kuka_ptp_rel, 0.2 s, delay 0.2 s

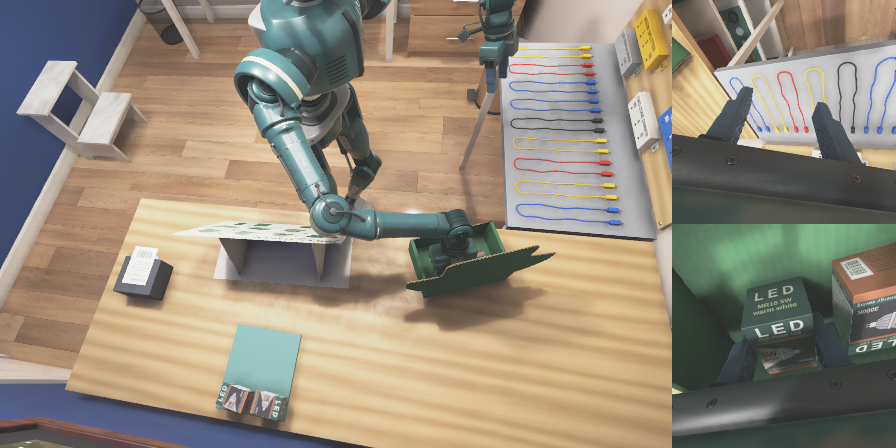R joints 68 34 -86 68 -122 74 -91, 587 -284 40, 20 -22 -95, 76 65 0, 50. L joints 110 57 -109 117 -93 66 -123, 468 201 255, 32 -16 -93, 11 99 -13, 62. Torso joints 486. Base. Camera 552 -628 1035, -30 29 -91, 85 51 -11

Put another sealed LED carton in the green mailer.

R: PTP_REL {A1 -0.05, A2 -0.05, A3 -0.03, A4 -0.09, A5 -0.01, A6 -0.09, A7 -0.06}
R: GRIP(60.4)
